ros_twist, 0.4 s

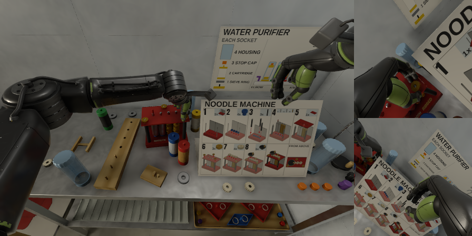R 424 -257 1178, 0 0 -100, 98 17 0, 12, tips 15 33 124, 24 60 126, 7 61 125, -10 40 66, -22 39 59. L 561 -22 989, 0 -1 -100, -97 22 0, 28, tips 15 -26 124, 24 -69 125, 7 -68 126, -10 -41 62, -21 -39 58. Base. Head 1 43. Camera 106 0 1402, 73 1 -69, 2 -100 0

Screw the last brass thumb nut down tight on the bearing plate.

right_twist: {linear: {x: 0.000, y: -0.001, z: 0.000}, angular: {x: 0.00, y: 0.00, z: 0.00}}
right_gripper: {position: 0.013}
right_thumb: {thumb_x: 0.000, thumb_y: 0.000, thumb_z: 0.000}
right_index: {index_x: 0.000, index_y: 0.000, index_z: 0.000}
right_middle: {middle_x: 0.000, middle_y: 0.000, middle_z: 0.000}
right_ring: {ring_x: 0.000, ring_y: 0.000, ring_z: 0.000}
right_little: {little_x: 0.000, little_y: 0.000, little_z: 0.000}
left_twist: {linear: {x: 0.000, y: -0.001, z: -0.001}, angular: {x: -0.01, y: 0.01, z: 1.91}}
left_gripper: {position: 0.027}
left_thumb: {thumb_x: 0.000, thumb_y: 0.000, thumb_z: 0.000}
left_index: {index_x: 0.000, index_y: 0.000, index_z: 0.000}
left_middle: {middle_x: 0.000, middle_y: 0.000, middle_z: 0.000}
left_ring: {ring_x: 0.000, ring_y: 0.000, ring_z: 0.006}
left_little: {little_x: 0.000, little_y: 0.000, little_z: 0.000}
cmd_vel: {linear: {x: 0.000, y: 0.000}, angular: {z: 0.000}}
head: {pan: 0.00, tilt: 0.00}
